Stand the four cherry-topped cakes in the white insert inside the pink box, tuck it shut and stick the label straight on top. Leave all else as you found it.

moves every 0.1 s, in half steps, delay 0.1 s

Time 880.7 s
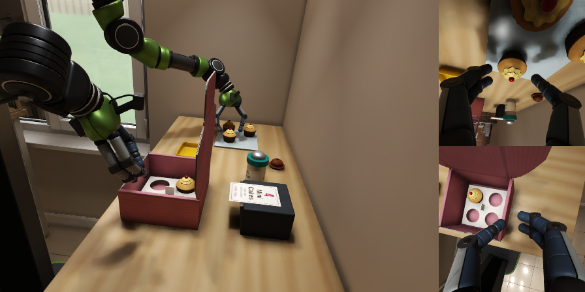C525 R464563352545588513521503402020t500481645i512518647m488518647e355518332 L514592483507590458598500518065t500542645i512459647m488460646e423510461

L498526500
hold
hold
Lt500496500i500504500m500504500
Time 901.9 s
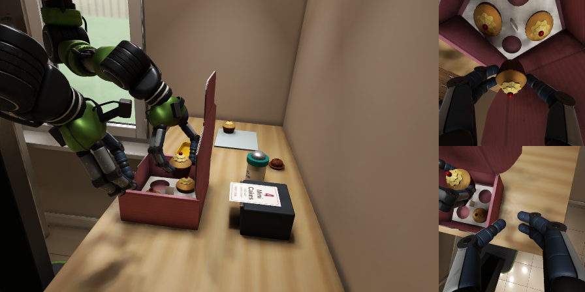C525 R461563342545588513521503402020t500481645i512518647m488518647e355518334 L481572373528591469575499566043t500530645i512470646m488469646e390518439

hold
hold
hold
hold
hold
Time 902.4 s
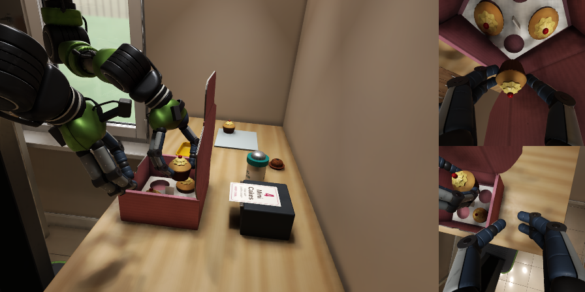C525 R461563342545588513521503402020t500481645i512518647m488518647e355518334 L481572373528590468576500565043t500530645i512470646m488469646e390518439

L498500502
L500500504
hold
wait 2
L498518500
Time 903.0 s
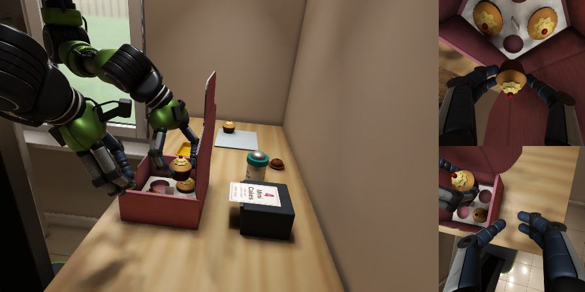C525 R461563342545588513521503402020t500481645i512518647m488518647e355518334 L481572373528590468576500565043t500530645i512470646m488469646e390518439

L498540500
L498560500
L498566502
L496562502
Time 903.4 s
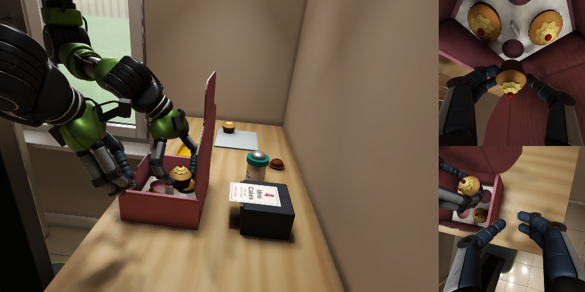C525 R461563342545588513521503402020t500481645i512518647m488518647e355518334 L481581373528591468576500565043t500530645i512470646m488469646e390518439

L496552502
L498542500
L498536500
L498532500
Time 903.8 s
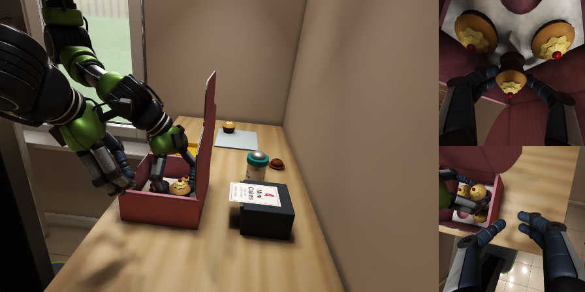C525 R461563342545588513521503402020t500481645i512518647m488518647e355518334 L481589373528590468576500565043t500530645i512470646m488469646e391518438

L498528502t500498500i500501500
L498520502t500499500m500501500
Lt500501500i500499500m500499500
Lt500502500i500498500m500498500
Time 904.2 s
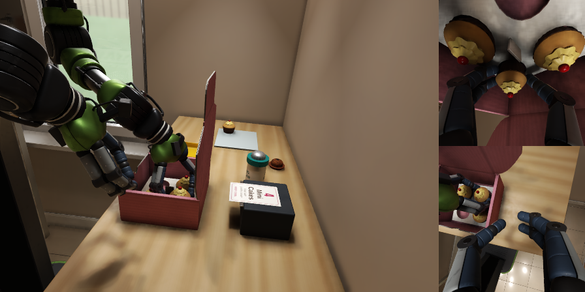C525 R461563342545588513521503402020t500481645i512518647m488518647e355518334 L481593373528590468576500565044t500531645i512470646m488469646e392518437

Lt500504500i500496500m500496500
Lt500504500i500495500m500496500
hold
Li500497500m500499500
